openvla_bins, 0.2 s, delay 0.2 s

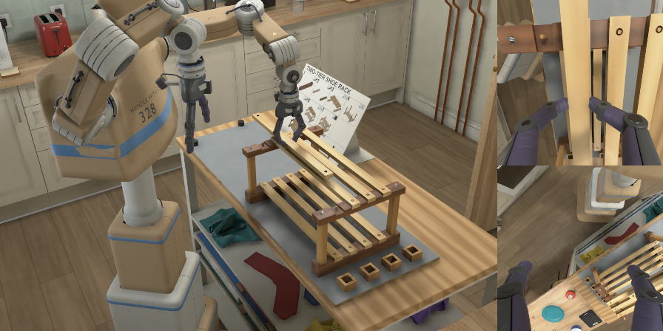R -118 -81 1341, 5 85 53, 20 -53 83, 126, tips 0 -74 146, 0 74 147. L 131 -79 1808, 4 84 53, 89 -28 37, 21, tips 0 17 145, 0 -20 146. Base. Camera 1161, -5 -85 -53

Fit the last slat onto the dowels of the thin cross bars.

128 128 127 128 128 128 255 128 128 128 128 128 128 131 149 99 127 126 128 12 128 128 128 128 128 128 128 128 128
